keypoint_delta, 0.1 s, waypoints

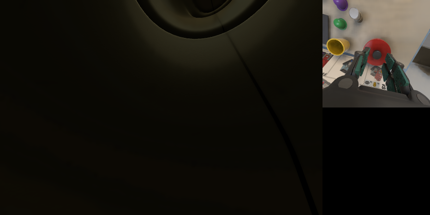R -231 234 650, 0 100 0, -97 0 25, 43. Camera 341, 2 38 93, 100 -7 0

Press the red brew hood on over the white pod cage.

R499499500500501500500501500
